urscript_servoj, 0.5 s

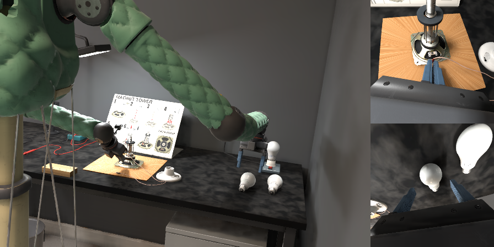R joints 17 48 -13 70 51 -98 6, 655 -715 91, -24 6 -97, -22 -97 0, 88. L joints 43 19 -97 100 -4 -73 79, 602 -140 56, 67 -15 -73, -33 -94 -11, 3. Torso joints 931. Base. Camera -1024 -777 659, 95 21 -23, 23 -97 8
servoj([0.2905, 0.8361, -0.2252, 1.2223, 0.8910, -1.7074, 0.1129]) # right
rq_move(52) # right
servoj([0.7527, 0.3251, -1.6972, 1.7440, -0.0628, -1.2656, 1.3800]) # left
rq_move(247) # left
set_torso([0.931])
set_base([0.000, 0.000, 0.0000])

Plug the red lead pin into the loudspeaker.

servoj([0.2921, 0.8354, -0.2263, 1.2201, 0.8902, -1.7074, 0.1123]) # right
servoj([0.6846, 0.3332, -1.6467, 1.7139, -0.2667, -1.2337, 1.5640]) # left
rq_move(255) # left
set_base([0.000, 0.000, -0.0002])
